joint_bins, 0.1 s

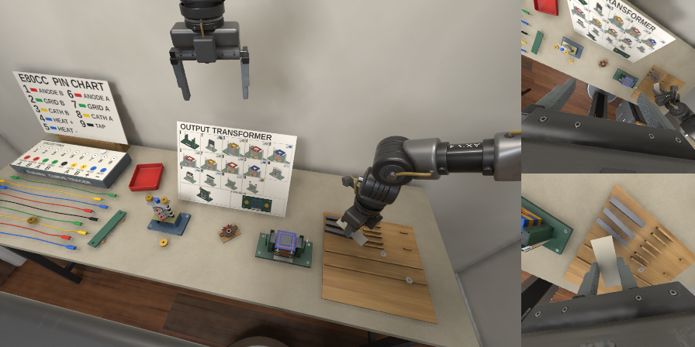R joints 93 21 -123 98 -58 -2 -62, 508 -186 119, 0 0 -100, 73 -68 0, 32. L joints 137 17 -125 90 -73 45 170, 539 195 499, 0 0 -100, 24 -97 0, 110. Torso joints 844. Base. Camera 127 16 738, 65 13 -74, 20 -98 0

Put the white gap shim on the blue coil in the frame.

130 120 131 131 127 128 121 61 128 128 128 128 128 128 128 255 128 128 128 128
